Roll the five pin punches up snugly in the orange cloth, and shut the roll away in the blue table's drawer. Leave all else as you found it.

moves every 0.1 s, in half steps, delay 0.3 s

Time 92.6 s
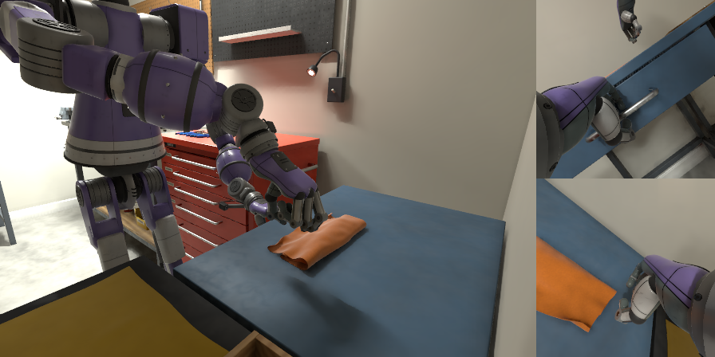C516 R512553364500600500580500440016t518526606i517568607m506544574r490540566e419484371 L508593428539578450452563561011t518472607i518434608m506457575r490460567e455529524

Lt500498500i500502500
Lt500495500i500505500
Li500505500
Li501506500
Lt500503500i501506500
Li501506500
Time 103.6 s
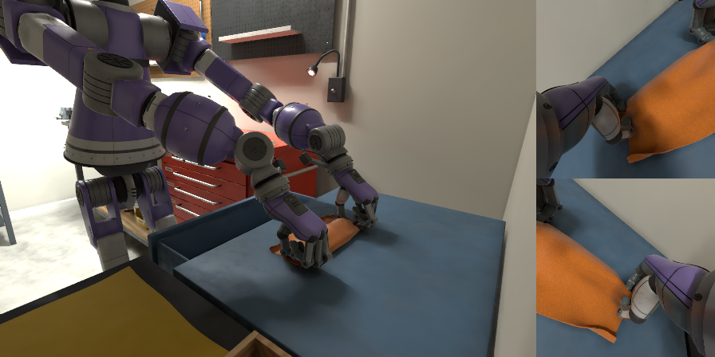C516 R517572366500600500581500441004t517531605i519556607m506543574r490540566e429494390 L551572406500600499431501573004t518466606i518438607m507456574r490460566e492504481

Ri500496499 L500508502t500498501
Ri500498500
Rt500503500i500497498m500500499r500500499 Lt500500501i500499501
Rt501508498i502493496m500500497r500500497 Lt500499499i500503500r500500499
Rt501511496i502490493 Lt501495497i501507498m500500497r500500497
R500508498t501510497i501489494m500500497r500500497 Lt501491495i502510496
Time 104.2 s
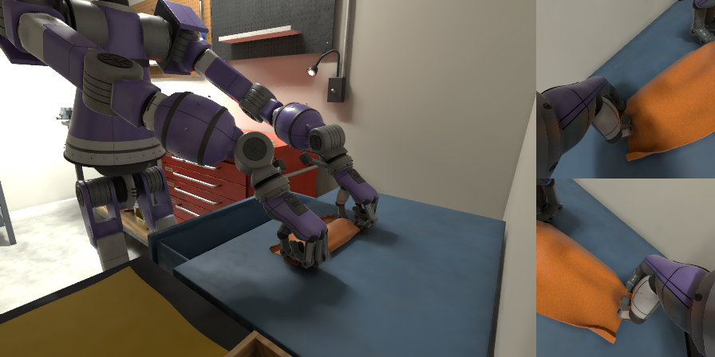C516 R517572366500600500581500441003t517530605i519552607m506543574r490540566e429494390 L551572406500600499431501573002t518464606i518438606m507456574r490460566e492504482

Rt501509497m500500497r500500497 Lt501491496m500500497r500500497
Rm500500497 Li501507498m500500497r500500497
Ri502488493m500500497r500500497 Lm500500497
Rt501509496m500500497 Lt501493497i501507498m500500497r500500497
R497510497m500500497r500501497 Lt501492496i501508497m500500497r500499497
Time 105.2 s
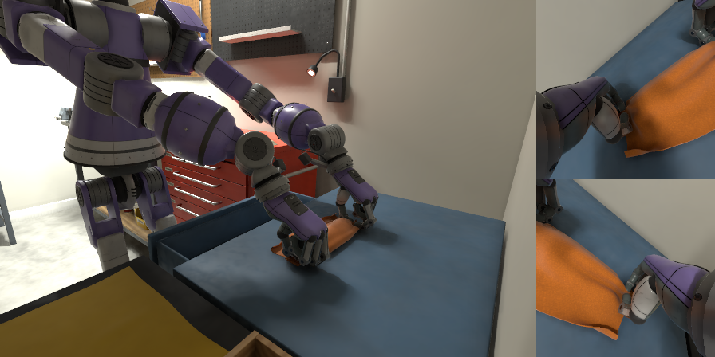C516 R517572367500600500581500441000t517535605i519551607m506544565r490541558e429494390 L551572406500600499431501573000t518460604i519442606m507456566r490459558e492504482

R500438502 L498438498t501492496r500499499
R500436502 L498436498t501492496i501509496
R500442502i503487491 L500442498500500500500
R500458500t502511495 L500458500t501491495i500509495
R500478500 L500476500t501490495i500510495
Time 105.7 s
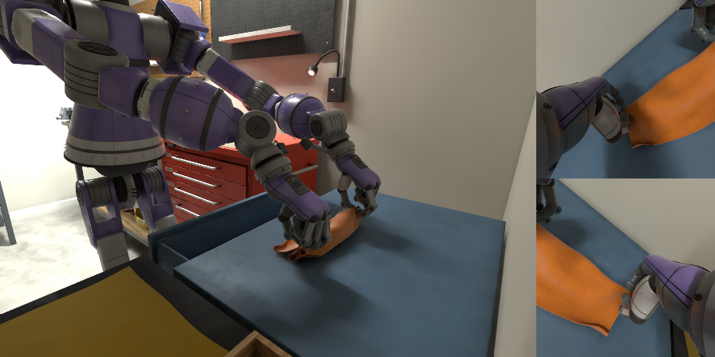C516 R518561366500600499580499440000t517535606i519551608m506545563r490543556e426490382 L551561406500600501431499572000t518459604i520443606m507455563r490458556e494502485

hold
R498500502
Lt502489494
Li502511494
R493502506 L493500506
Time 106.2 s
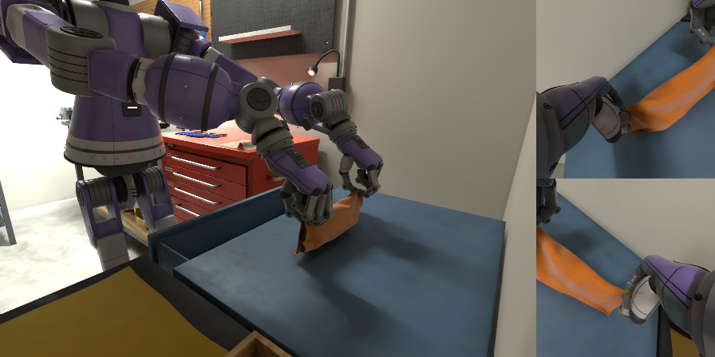C516 R518552366500600499580500440000t517535606i519551608m506545563r490543556e425486378 L551552405500600501431499572000t517459605i519444608m507455563r490457556e496499487

R478502519e483496477 L478500519
R457500536 L457498538500498500500
R434496553502498500500 L437498557t502488493i502511493
R419496569 L419498571e491510602
R410498577502498502500 L411498579
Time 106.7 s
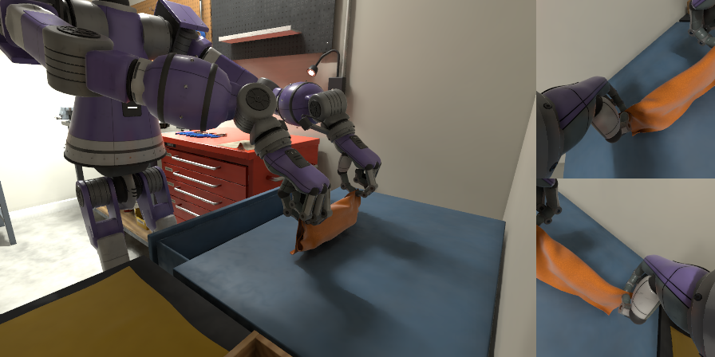C516 R516552368500600499580500440000t517535606i519551608m506545563r490543556e423485376 L549552407500600501431499572000t517459606i519444608m507455563r490457556e496500490

R409498579500498502500e454506469 L407498580500498502500
R409496579500498502500e460506476 L407498580498498502500
R407502580e466514483 L407504582
R412518576502498502500e470526494 L414518576500498502500
R426544563e476536503 L426544563
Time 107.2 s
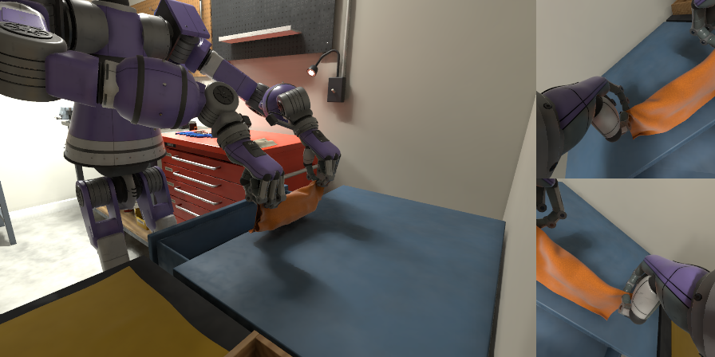C516 R497551385501600500581499441000t517535606i519551608m506545563r490543556e410487365 L530551424501600500430500571000t518457606i524445608m507455563r490457556e493503514

R453572539e485542516 L454574541
R478598519e491550524 L478600519i497510494
R495610507e494550530 L493610506
R498608502e497548531 L498608502
R498602502e499544533 L498602500
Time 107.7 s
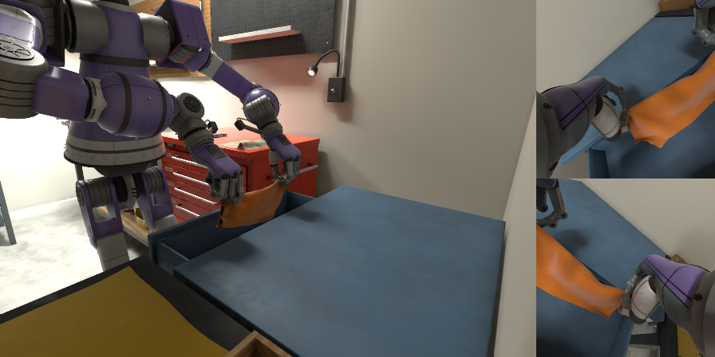C516 R477559402500600500582500442000t517535606i519551608m506545563r490543556e403494364 L510559441501600500429501571000t517457605i524446608m507455563r490457556e486502533

R495588503 L495590503
R490558510502500502500 L488560509500500502500
R479536517503500503500 L480536519503500503500
R472520522503500505500 L472520522505500503500
R471516525506500507500 L471516525507500505500
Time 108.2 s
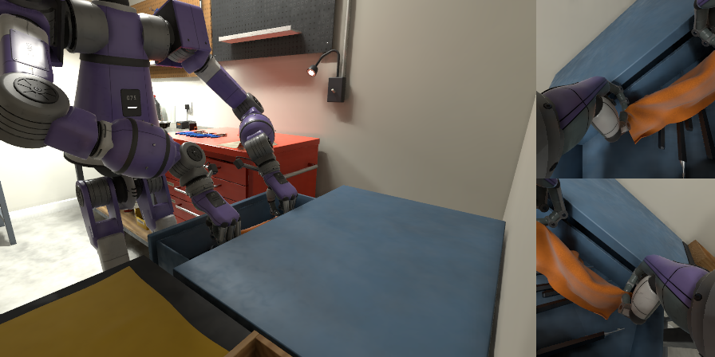C516 R476586403500600500582501442000t517535606i519551608m506545563r490543556e402506373 L509586441500600500429500571000t517457605i523445608m507455563r490457556e480512529

R472518522508500510500 L473516524508500509500
R474522520509498512500 L476522522511500512500
R479526515509500514500e505502505 L481526518513500514500
R482528512509500514500e508502507 L485530516513500512500
R488528509509500512500e506504507 L490530512510500510500
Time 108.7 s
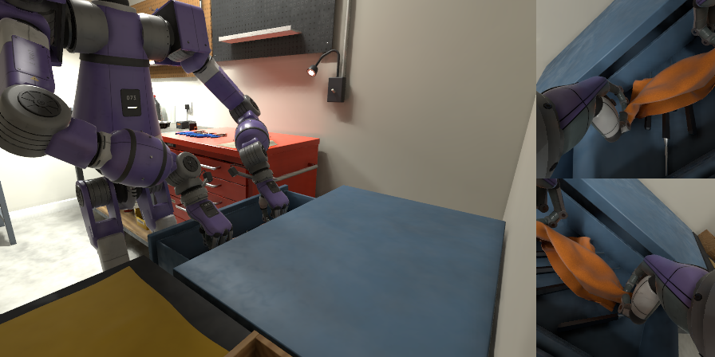C516 R469592408494600505581508443000t517535606i519551608m506545563r490543556e400510375 L502592447495600505429493571000t517457605i523445608m507455563r490457556e477513531

R491524506506500509500e504506507 L491524508508500509500
R495514503503500503500 L497512505
hold
hold
hold
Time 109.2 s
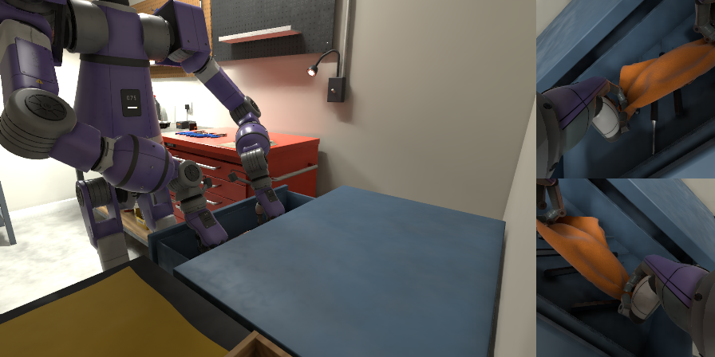C516 R465599412483598512580521444000t517535606i519550608m506545563r490543556e401511377 L498599451486598514431480569000t517457605i523445608m507455563r490457556e478514529

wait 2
Rt501508496i502492494m500500502r500500502 Lt502495496i497507495m500500501r500500502
Rt501500499i500505498m500499505r500499505 Lt501505500i496498498m500501506r500501505
Rt500492501i498515499m500499509r500498508 Lt501515501i496489500m500501509r500502508
Rt500490502i498517500m500499505r500500506 Lt501516502i497486500m500499507r500501505
Ri498513501r500499505 Lt501514502i498489501m500500506r500501505
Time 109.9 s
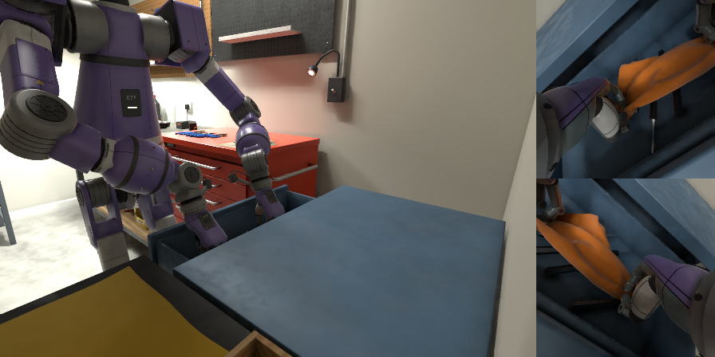C516 R464600412483598512580521444000t517535606i519551608m506545564r490543557e401511377 L498600452485598515431479569000t516457605i521445607m507455564r490457557e478514528

Rt499497500i499505501m500500502r500499503 Lt500506501r500501503
Rt500500499i500501500m500500504 Lt500501500i500499500
R500500498m500500504 Lr500500501
R497496495 L503496503
R494490491 L508490509
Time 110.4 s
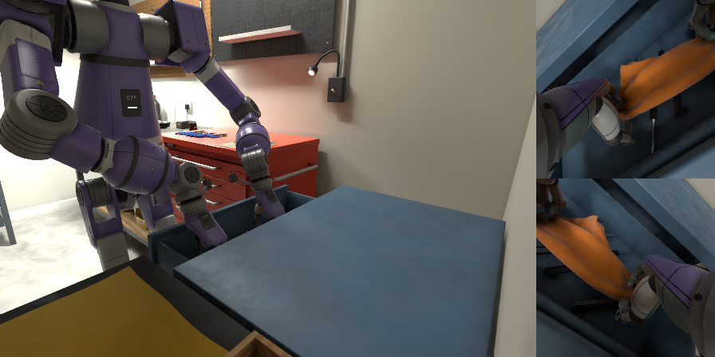C516 R464600412483598512580521444016t517526607i517569608m506543571r490540566e401511377 L498600452485598515431479569016t517475607i517431607m507456574r490460565e478514528

R494482489498500498500 L510484510498500498500
R496476489497500495500 L510478508495500495500
R499462488491500486500 L511462504489500488500
R501444485485500479500 L515446503482500481500
R501426485483500477500e484480473 L509432502476502476500
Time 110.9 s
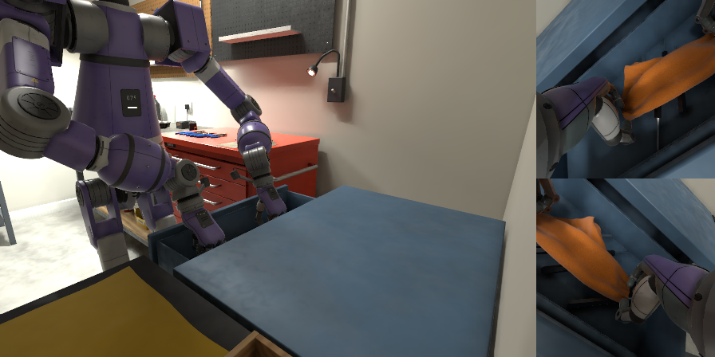C516 R463597410484598511580520444015t517526606i517568608m506543574r490540566e400511375 L500597453486598514431480569015t517474606i517431607m507456574r490460566e478513530

R500414482483500479500e485472468 L501422504474504475500
R495402478486500483500e484464465 L491416506472504475500
R493396479491502486500e482460463 L483422506475506477500
R491398479491500488500e485460467 L480438504479506480500
R492408481492500491500e488464472 L486458503487504486500
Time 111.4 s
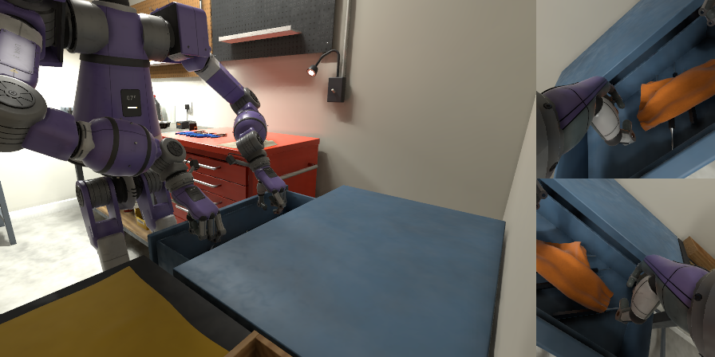C516 R464579405502600499582498443015t517526606i517568608m506543574r490540566e395506368 L503581453504600496431506572015t517474606i517431607m507456574r490460566e476506541

R495432487494500493500e491472479 L494480501492502493500
R498454492 L498492500
R499478496498500498500
hold
hold
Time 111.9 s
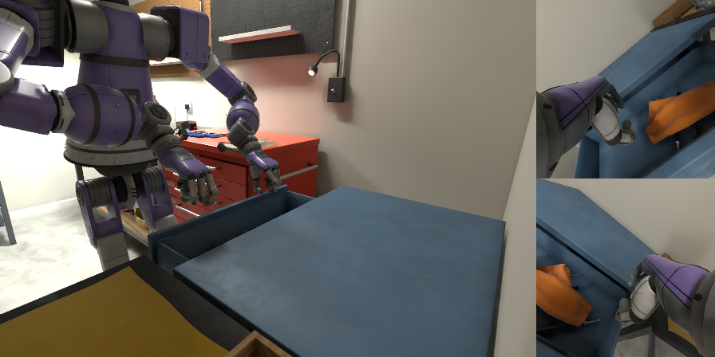C516 R463557401511599493581487443015t517526606i517568608m506543574r490540566e391497360 L500569453516597482435524572015t517474606i517431607m507456574r490460566e473500550

L501504496504508499500
L503508487507516496500
L506512480511526496500
L505516474515534495500
L506518470517540492500
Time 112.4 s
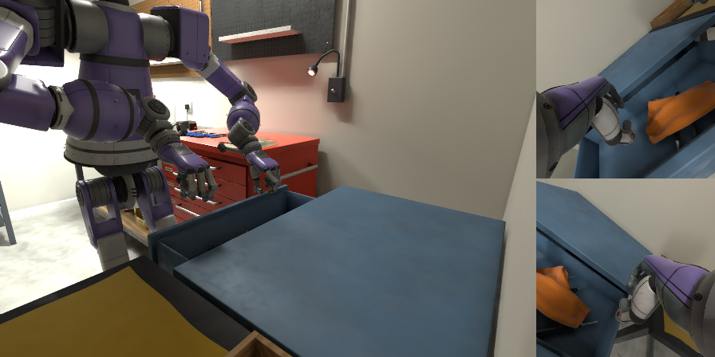C516 R462555400511599492581486443015t517526606i517568608m506543574r490540566e391496360 L500569453516597483438523575015t517474606i517431607m507456574r490460566e473500550

L505520468516542490500
L505520468514544489500
L503520469514544487500
L503520469513544485500
L503520469513546485500
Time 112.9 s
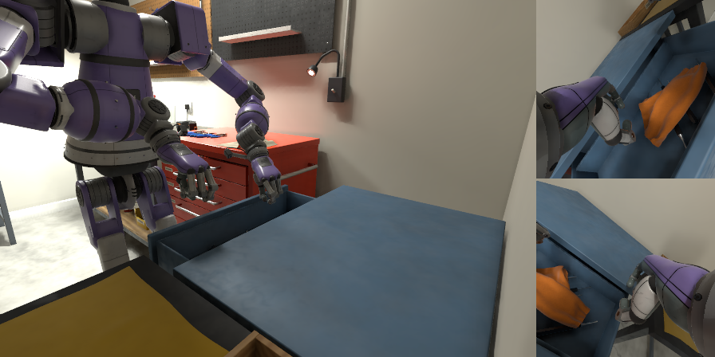C516 R462555400511599492581486443015t517526606i517568608m506543574r490540566e391496360 L501574446519598491467515593015t517474606i517431607m507456574r490460566e481500543

L506520470511546483500
L506520470511546483500
L504524471508544482500e534486450
L506530472506540482500
L507544478504528489500
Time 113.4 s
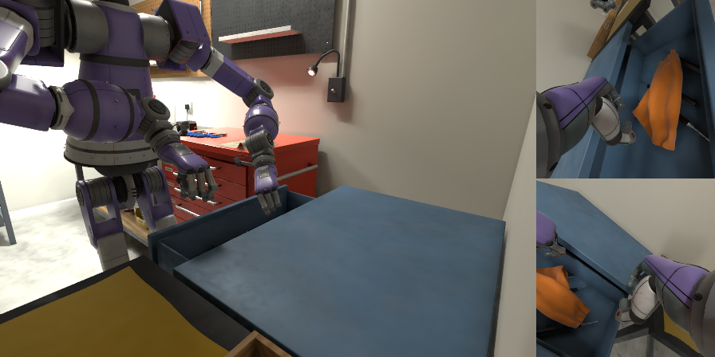C516 R462555400511599492581486443015t517526606i517568608m506543574r490540566e391496360 L503579438529595492508506599015t517474606i517431607m507456574r490460566e489498532

L509554484501516494500
L508554490500508498500
L505540495
L505522497
hold
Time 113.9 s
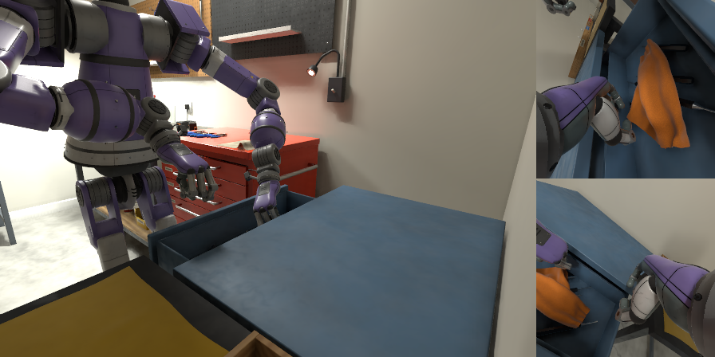C516 R462555400511599492581486443015t517526606i517568608m506543574r490540566e391496360 L505590432537592486534500594015t517474606i517431607m507456574r490460566e495499520

hold
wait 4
L498498500
hold
L500500500
hold
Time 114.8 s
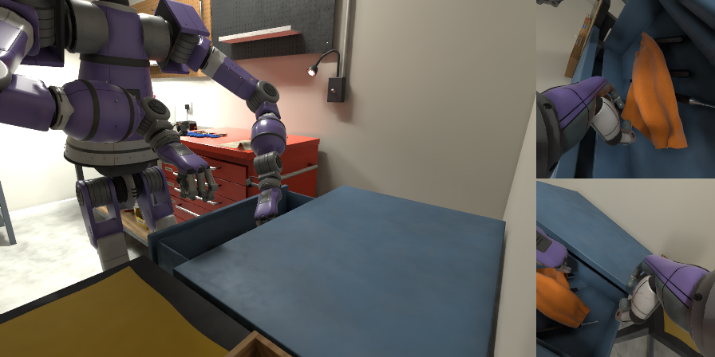C516 R462555400511599492581486443015t517526606i517568608m506543574r490540566e391496360 L506594431537592486534501594015t517474606i517431607m507456574r490460566e494501516

L502502500
L505516495
L510530490
L510534490
L510530492
L505526495
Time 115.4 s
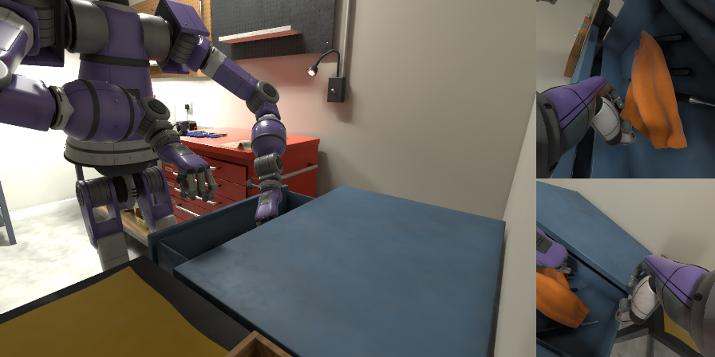C516 R462555400511599492581486443015t517526606i517568608m506543574r490540566e391496360 L506596431536592486534501594015t517474606i517431607m507456574r490460566e494501516

L505520497
L502512500
hold
hold
hold
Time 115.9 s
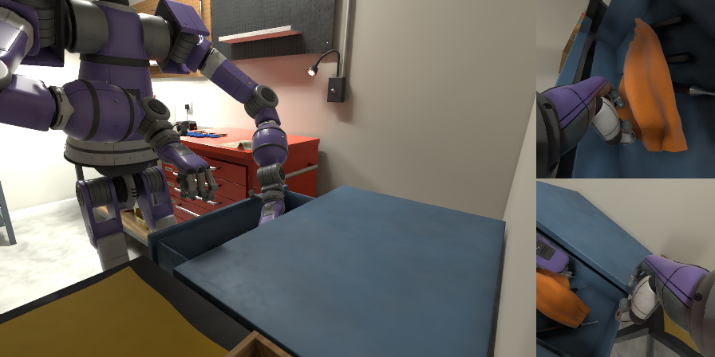C516 R462555400511599492581486443015t517526606i517568608m506543574r490540566e391496360 L508603429536592486534501594015t517474606i517431607m507456574r490460566e493505509

Lt500495500i500504500
hold
Li500504500
Li500504500
L502502500i500504500
L502504500t500499500i500504500
L502506498t500497500i500504500
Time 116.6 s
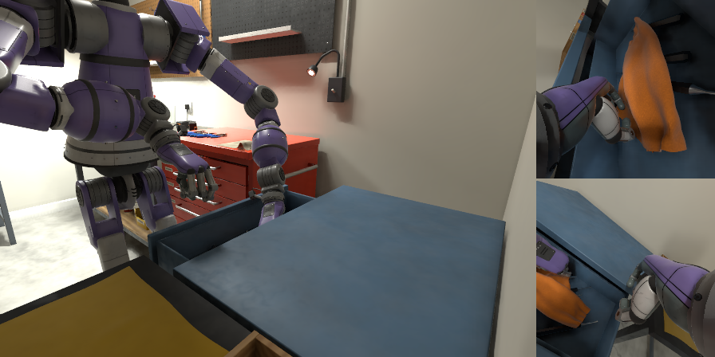C516 R462555400511599492581486443015t517526606i517568608m506543574r490540566e391496360 L508603429536592486534501594009t517470606i518435607m507456574r490460566e493505509

Li500504500
L502506500t500497500i500504500
Lt500497500i500504501
L502506502502500500500i500504501
Lt500497500i500504501
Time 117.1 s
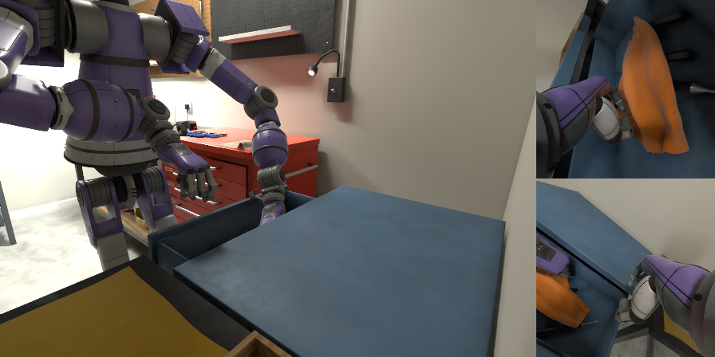C516 R462555400511599492581486443015t517526606i517568608m506543574r490540566e391496360 L508604429536592486534501594003t517467606i518441607m507456574r490460566e493505508

Li500504501
L501504504t500497501i500503501
L501506504t501497500i501503500
Lt501495500i500499501
Lt501497498i500502499
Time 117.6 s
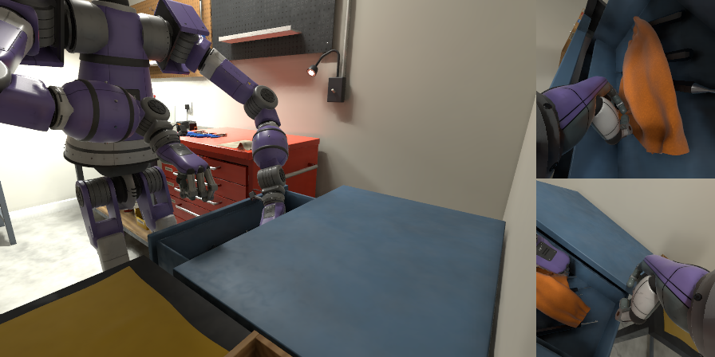C516 R462555400511599492581486443015t517526606i517568608m506543574r490540566e391496360 L509604429537592486534501594000t517463606i519448607m507456574r490460566e493505508

Lt502490494i502509495m500500497r500500498
L500506502t503484489i503515490r500500497
Lt503481488i504517489m500500497r500500497
Lt503482488m500500497r500500497
Lm500500497r500500497
Lm500500497r500500497
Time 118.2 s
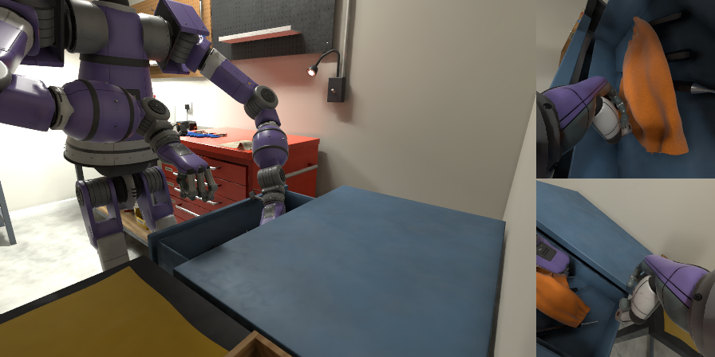C516 R462555400511599492581486443015t517526606i517568608m506543574r490540566e391496360 L509604429536592486534500594000t517461606i519449606m507456572r490460564e493505508

Lm500500497r500500497
Lm500500497r500499497
L498494502m500500497
L495486507m500500497r500499498
L494476510t503481488r500499498
L490470512i504516488m500499498
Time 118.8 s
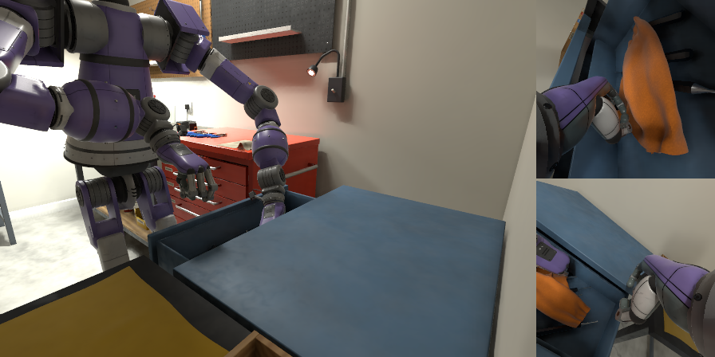C516 R462555400511599492581486443015t517526606i517568608m506543574r490540566e391496360 L509604429537592486534500594000t517461606i519449607m507456567r490459558e493505508

L490462512500498502500t503481487r500499499
L490456510501498504500i504517488
L494444511502496508500
L495434513504494511500
L497426515505492513500t504480487i504517486
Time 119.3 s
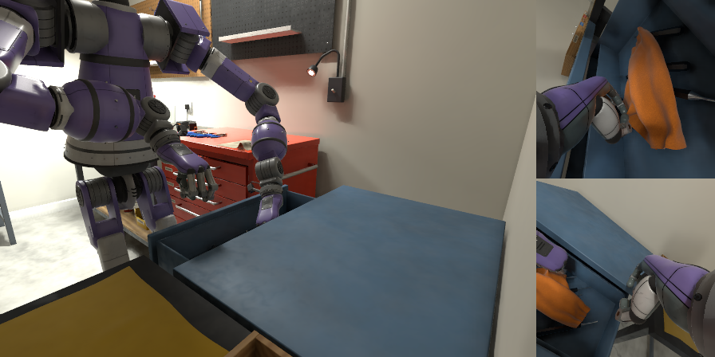C516 R462555400511599492581486443015t517526606i517568608m506543574r490540566e391496360 L507597431536592487534500594000t517461607i519449607m507455563r490458556e494502514

L499422513503492516500
L503418512501490516500
L506406509500488518500
L510396506498488521500
L513390503495488524500
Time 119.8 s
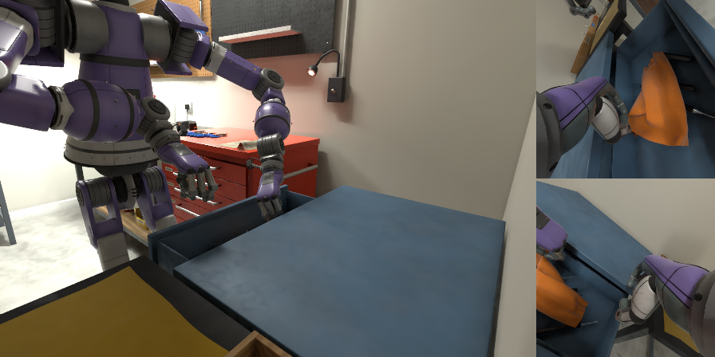C516 R462555400511599492581486443015t517526606i517568608m506543574r490540566e391496360 L505580435528596491528501596000t516461606i519449608m507455563r490457556e499489521

L515388501493488524500
L515388501493488522500
L515388501492486520500
L513388501489486517500
L508394500486486513500
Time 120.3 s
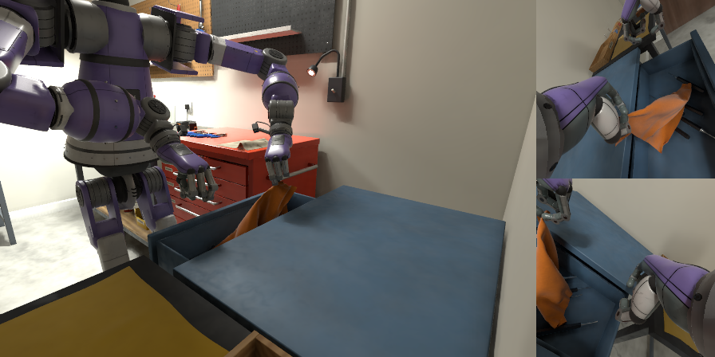C516 R462555400511599492581486443015t517526606i517568608m506543574r490540566e391496360 L507553436512599490517508598000t516461606i519449608m507455563r490457556e501472529

L508396500486484509500
L506404501485484505500
L504406499482484502500
L502422500484486499500
L502446500490488500500
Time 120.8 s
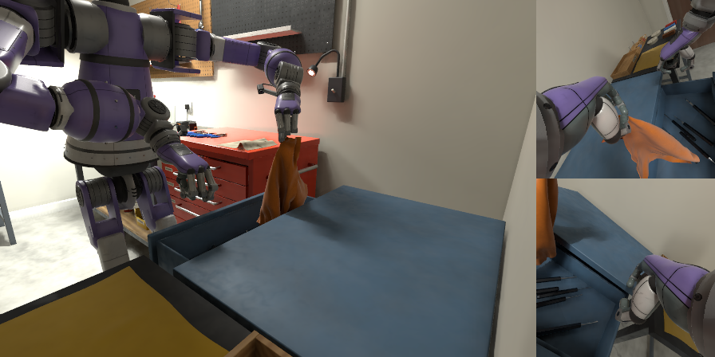C516 R462555400511599492581486443015t517526606i517568608m506543574r490540566e391496360 L509525436500598481503519598000t516461606i519449608m507455563r490457556e497464539

L502470500494494499500
R500500498 L500486498
L500496500498500500500
L500500500
hold
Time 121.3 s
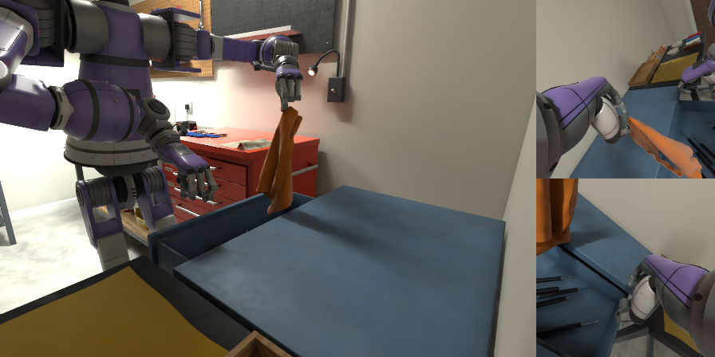C516 R462555400511599492581486443015t517526606i517568608m506543574r490540566e391496360 L510508436503595470492530595000t515461606i519449608m507455563r490457556e493461545

hold
hold
L498502500
hold
hold
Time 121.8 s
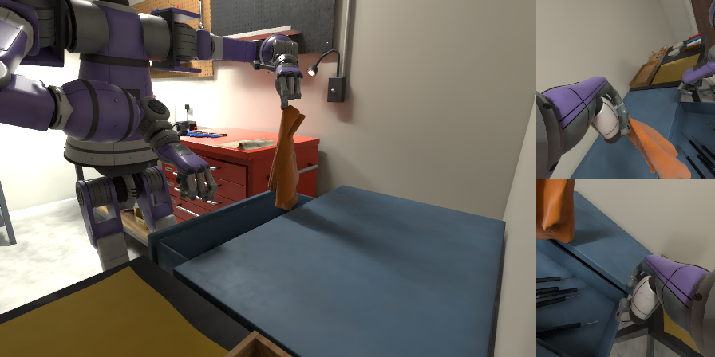C516 R462555400511599492581486443015t517526606i517568608m506543574r490540566e391496360 L510507436503595469492531595000t515461606i519449608m507455563r490457556e493461546

hold
hold
hold
hold
hold
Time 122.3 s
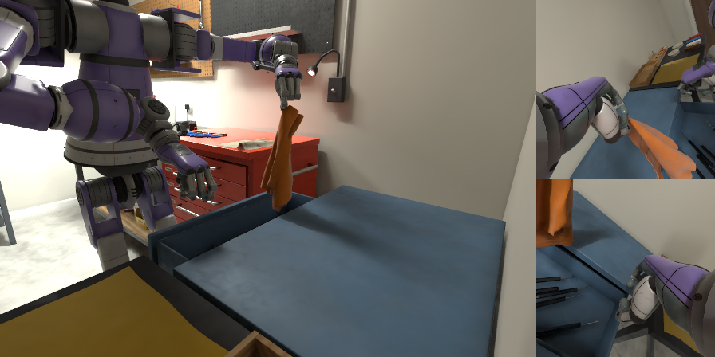C516 R462555400511599492581486443015t517526606i517568608m506543574r490540566e391496360 L510507436503595469492531595000t515461606i519449608m507455563r490457556e493461546

hold
hold
hold
hold
hold
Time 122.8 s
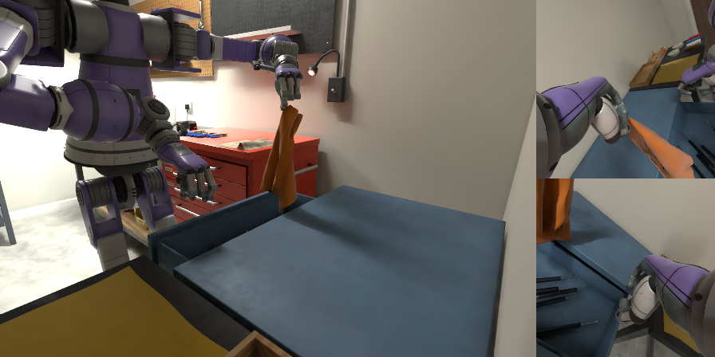C516 R462555400511599492581486443015t517526606i517568608m506543574r490540566e391496360 L510507436503595469492531595000t515461606i519449608m507455563r490457556e493461546

hold
hold
hold
hold
hold
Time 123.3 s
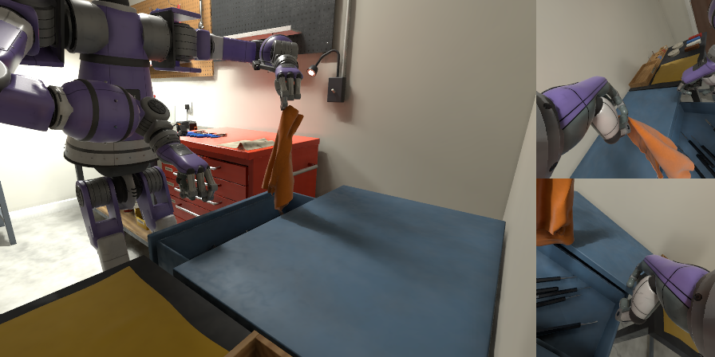C516 R462555400511599492581486443015t517526606i517568608m506543574r490540566e391496360 L510507436503595469492531595000t515461606i519449608m507455563r490457556e493461546

hold
hold
hold
hold
hold
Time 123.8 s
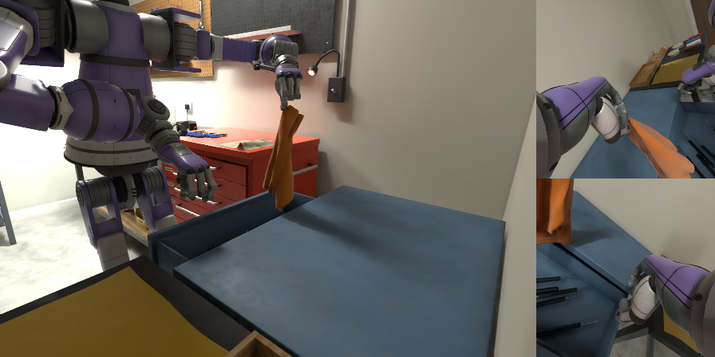C516 R462555400511599492581486443015t517526606i517568608m506543574r490540566e391496360 L510507436503595469492531595000t515461606i519449608m507455563r490457556e493461546

hold
hold
hold
hold
hold
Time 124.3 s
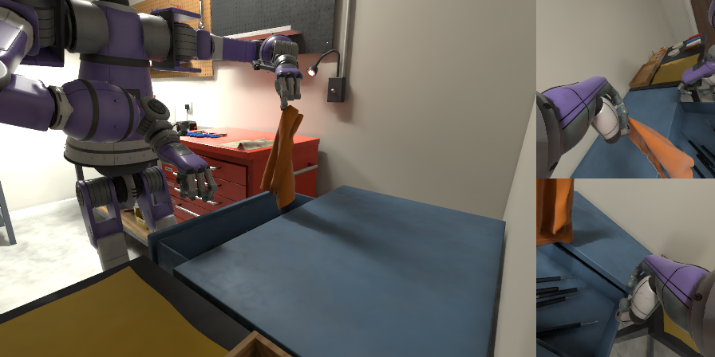C516 R462555400511599492581486443015t517526606i517568608m506543574r490540566e391496360 L510507436503595469492531595000t515461606i519449608m507455563r490457556e493461546

hold
hold
hold
hold
hold
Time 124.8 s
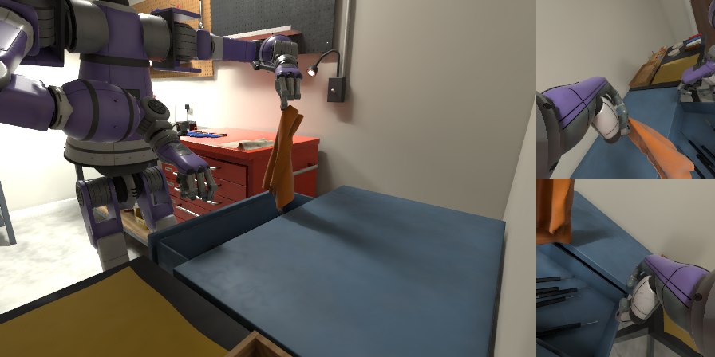C516 R462555400511599492581486443015t517526606i517568608m506543574r490540566e391496360 L510507436503595469492531595000t515461606i519449608m507455563r490457556e493461546

hold
hold
hold
hold
hold
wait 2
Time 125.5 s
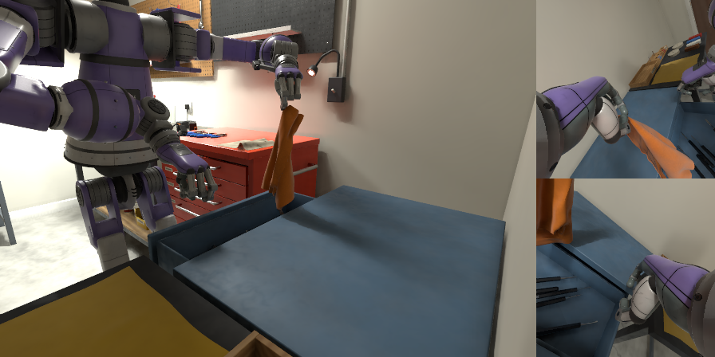C516 R462555400511599492581486443015t517526606i517568608m506543574r490540566e391496360 L510507436503595469492531595000t515461606i519449608m507455563r490457556e493461546

hold
hold
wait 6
R493490487500498500500 L505490497500492500500
R485480468502494502500 L511480496498482498500
R476464446502492502500 L517466492496470499500
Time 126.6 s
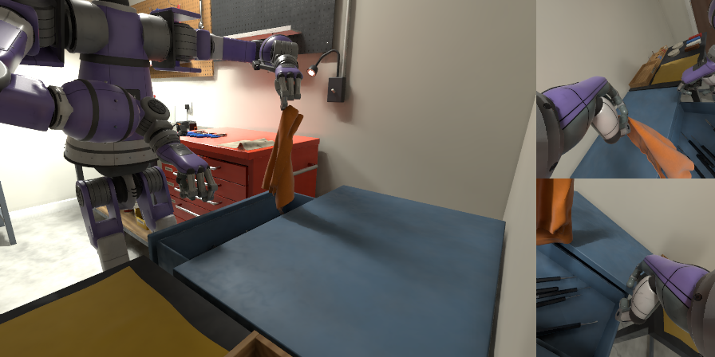C516 R462555400511599492581486443015t517526606i517568608m506543574r490540566e391496360 L510507436503595469492531595000t515460606i519449608m507455563r490457556e493461546

R468454427502488502500 L521458491494462499500
R463446416503486503500e409424458 L528456488493458497500
R460444408503486505500e401416466 L532462485495456497500e514488481
R458448401503486505500e395422480 L537472480495456497500
R459458396503486505500e396434494 L540480475496458499500
